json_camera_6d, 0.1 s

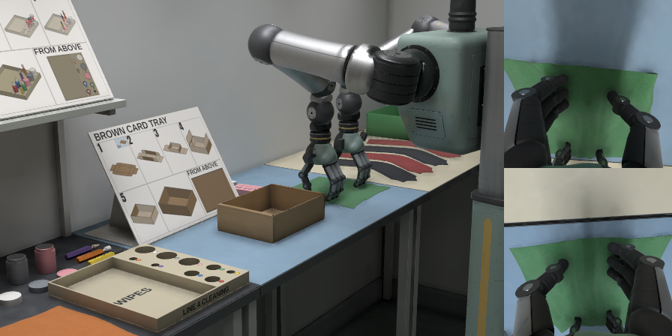R 292 32 2392, 2 97 25, 82 12 -56, 59, tips 0 -40 145, 23 38 146, 0 37 146, -23 38 146. L 196 69 2258, 2 97 24, -82 -12 56, 59, tips 0 39 145, 23 -37 146, 0 -38 146, -23 -38 146. Base. Camera 646, -1 -97 -25
{"right": {"position": [0.292, 0.032, 2.392], "rotation": [0.573, -0.213, 0.792, 0.820, 0.123, -0.560], "gripper": 0.059, "thumb": [0.000, -0.040, 0.145], "index": [0.023, 0.038, 0.146], "middle": [0.000, 0.037, 0.146], "ring": [-0.023, 0.038, 0.146]}, "left": {"position": [0.196, 0.069, 2.258], "rotation": [-0.574, 0.207, -0.792, -0.819, -0.119, 0.562], "gripper": 0.059, "thumb": [0.000, 0.039, 0.145], "index": [0.023, -0.037, 0.146], "middle": [0.000, -0.038, 0.146], "ring": [-0.023, -0.038, 0.146]}, "base": [0.000, 0.000, 0.000]}

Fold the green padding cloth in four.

{"right": {"position": [0.291, 0.035, 2.393], "rotation": [0.572, -0.213, 0.793, 0.820, 0.118, -0.560], "gripper": 0.060, "thumb": [0.000, -0.040, 0.145], "index": [0.023, 0.038, 0.147], "middle": [0.000, 0.038, 0.146], "ring": [-0.023, 0.038, 0.147]}, "left": {"position": [0.195, 0.071, 2.258], "rotation": [-0.574, 0.200, -0.794, -0.819, -0.113, 0.563], "gripper": 0.060, "thumb": [0.000, 0.039, 0.145], "index": [0.023, -0.038, 0.147], "middle": [0.000, -0.038, 0.146], "ring": [-0.023, -0.038, 0.146]}, "base": [0.000, 0.000, 0.000]}
